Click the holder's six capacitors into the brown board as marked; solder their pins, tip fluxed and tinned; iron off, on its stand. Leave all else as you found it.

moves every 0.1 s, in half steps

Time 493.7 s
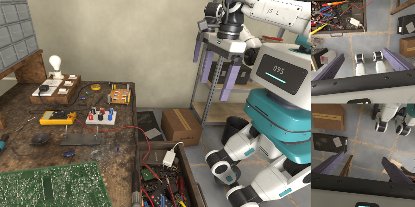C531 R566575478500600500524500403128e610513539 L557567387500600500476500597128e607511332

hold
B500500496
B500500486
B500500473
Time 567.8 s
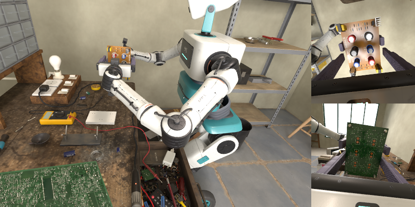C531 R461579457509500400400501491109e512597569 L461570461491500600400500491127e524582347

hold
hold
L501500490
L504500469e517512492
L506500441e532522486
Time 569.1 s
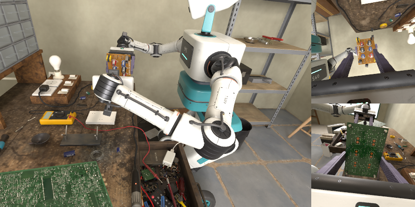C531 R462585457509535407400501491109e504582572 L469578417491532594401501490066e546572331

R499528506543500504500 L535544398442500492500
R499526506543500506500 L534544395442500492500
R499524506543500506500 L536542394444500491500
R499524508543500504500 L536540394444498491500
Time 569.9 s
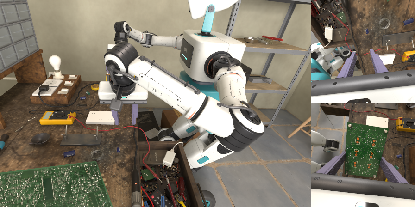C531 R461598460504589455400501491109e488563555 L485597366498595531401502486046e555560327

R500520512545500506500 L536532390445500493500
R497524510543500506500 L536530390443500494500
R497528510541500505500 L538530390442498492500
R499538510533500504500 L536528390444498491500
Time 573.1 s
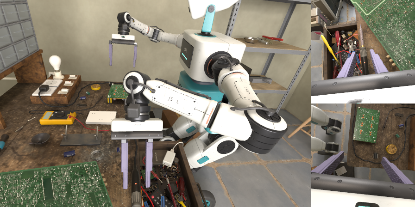C531 R457592501503592461400500491125e503558578 L500610319508587451401500484046e565559325

R489470596473500496500 L501540492500502500500
R491470596473500498500 L503542490
R493474584475500497500 L503538490
R494482563482500498500 L503534490
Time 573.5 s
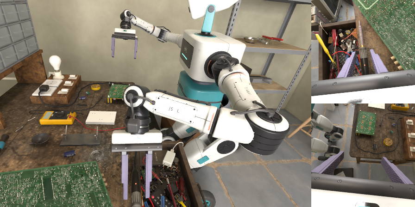C531 R456586522505582442400500491125e516559588 L501619317507587451401500485046e567559325

R495490537490500499500 L501526492
R498496514
hold
hold
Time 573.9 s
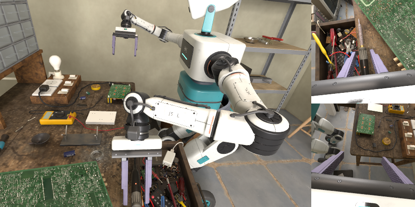C531 R455584527505579439400500491125e518559589 L501622315507587451401500485046e567560325

L500500500500500500466
hold
hold
hold
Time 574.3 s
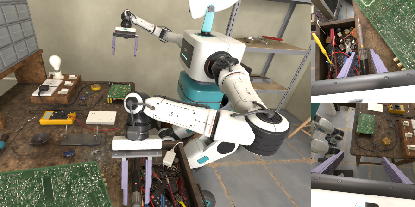C531 R455584527505579439400500491125e518559589 L501622315507587451401500485040e567560325

hold
hold
hold
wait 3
L500482500
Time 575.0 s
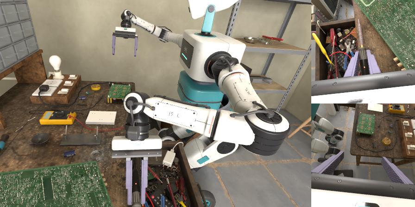C531 R455584527505579439400500491125e518559589 L501622315508587451401500485024e567560325

L500458500
L500428500
L498412502
L494430517502506498500e484490500
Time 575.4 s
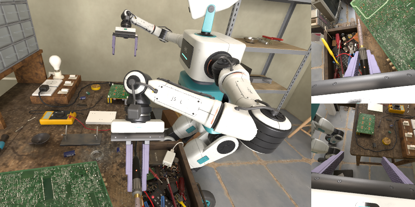C531 R455584527505579439400500491125e518559589 L501608316507587451401499485024e567558325

Re503496504 L490458530501510496500e480492501
Re503498504 L488472534501512496500e478488501
Re500500502 L482476545503516496500e476480501
Re498500500 L473482572505524495500e464476505
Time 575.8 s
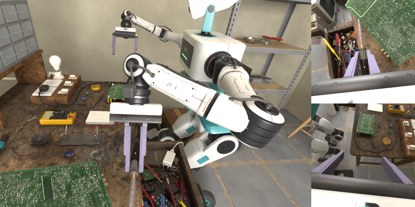C531 R455584527505579439400499491125e519558589 L497600326504588452400503497024e562555325

L468490591507532493500e453478508
L465494598509534493500e441480514
L465494600509534493500e441484514
L465492600509534493500e440476518
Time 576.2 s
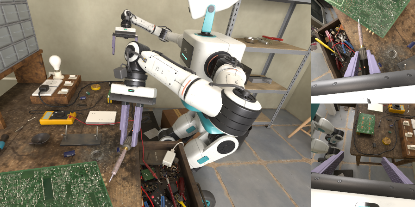C531 R455584527505579439400500491125e518558589 L490598348497590457403508524024e550551328

L465492600509534493500e439462524
L465492600509534493500e439450530
L465494600509534493500e442442536
L465492600509534493500e447436541
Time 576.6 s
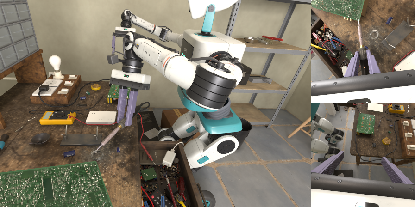C531 R455584527505579439400500491125e518558589 L482597370492593463414512549024e536540335

L465492598509534493500e446452546
L467492599509532493500e442472548
L467492599509534493500
L467492599509534493500
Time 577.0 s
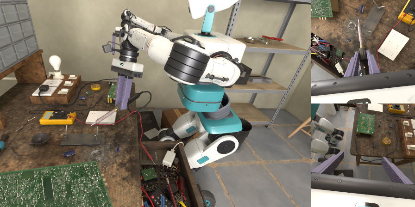C531 R455584527505579439400500491125e518558589 L475595392489595471430514570024e523532346

L467494599509534493500
L467492599509534493500
L467492601509534493500e452492563
L467492599509534495500e456490566
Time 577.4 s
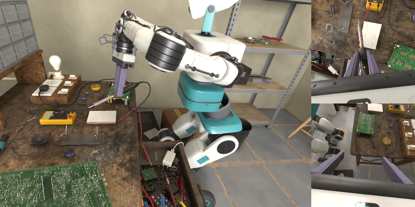C531 R455584527505579439400500491125e518558589 L468593414489597480452513587024e511531359

L467492599509534493500
L467492599509534493500
L469492599507534493500
L469492599507534495500
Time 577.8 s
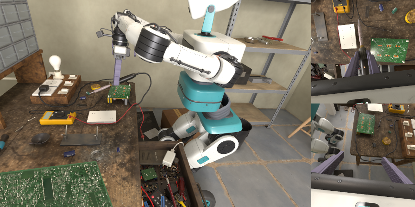C531 R455584527505579439400500491125e518558589 L461591437491599488478510597024e502531376

L469492599509534495500
L469492597509532495500e479502582
L469492599507532495500e484502591
L469492599507534495500e487508599
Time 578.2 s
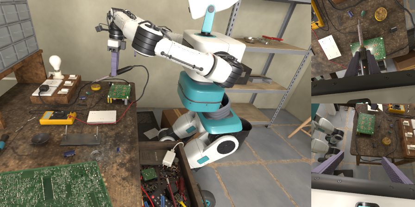C531 R455584527505579439400500491125e518558589 L455590459494600495504505600024e497532395

L470506591507532495500e492516594
L476538574507526495500e494528575
L483560551506516497500
L491556521
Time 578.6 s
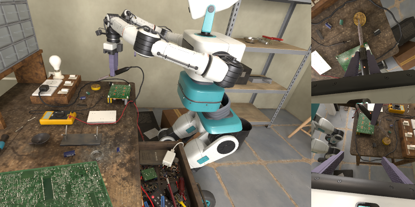C531 R455584527505579439400500491125e518558589 L450598473498600500521500598024e496538413

L497540504502502502500
L500520498
hold
hold
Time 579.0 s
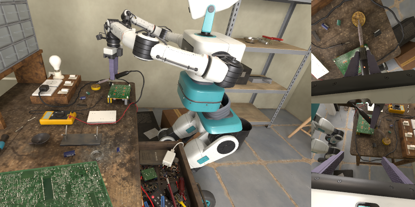C531 R455584527505579439400500491125e518558589 L450602473497600501521500598024e495541412

hold
hold
hold
hold
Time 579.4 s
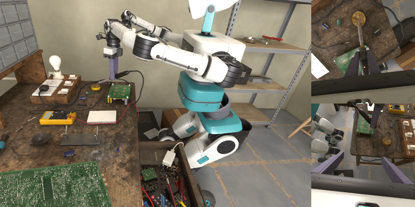C531 R455584527505579439400500491125e518558589 L450602473498600501521500598024e495541412

hold
hold
hold
L498510500
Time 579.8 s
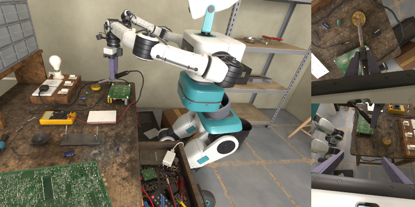C531 R455584527505579439400500491125e518558589 L450602473498600501521500598024e495541412

L498518502
L498518502
L500514500
hold
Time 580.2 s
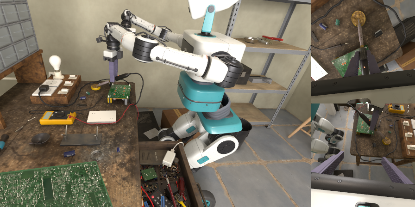C531 R455584527505579439400500491125e518558589 L450606473497600501521500598024e495543412

L500502500
hold
hold
hold
